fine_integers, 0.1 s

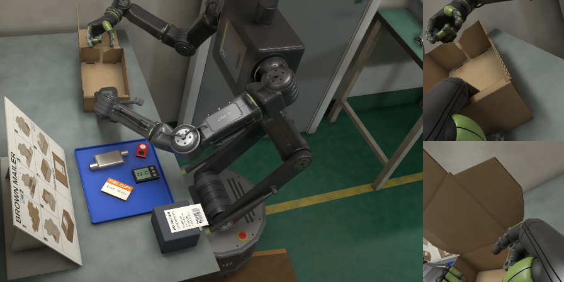R 442 -358 931, 5 97 -23, 100 -5 1, 37, tips 15 11 124, 15 82 126, 6 43 74, -10 40 66, -21 39 60. L 442 -138 820, -17 -21 -96, 10 97 -23, 6, tips 14 -39 122, 20 -60 124, 4 -61 124, -13 -63 121, -28 -66 109. Base. Camera 776 1087 2112, -36 -58 -73, -92 34 19
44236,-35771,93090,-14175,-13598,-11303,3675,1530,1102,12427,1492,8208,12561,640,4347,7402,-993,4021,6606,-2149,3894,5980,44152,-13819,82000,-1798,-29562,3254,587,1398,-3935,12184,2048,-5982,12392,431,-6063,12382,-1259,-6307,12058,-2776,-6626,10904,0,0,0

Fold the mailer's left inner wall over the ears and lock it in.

44558,-36017,93379,-14387,-14574,-10822,3686,1497,1146,12454,1483,8153,12562,640,4347,7363,-1002,4030,6527,-2114,3883,5955,44479,-11646,81763,-1211,-29321,3207,0,1716,-4720,11986,2039,-5627,12281,434,-5944,12335,-1247,-6216,12004,-2725,-6509,10901,-5,0,4
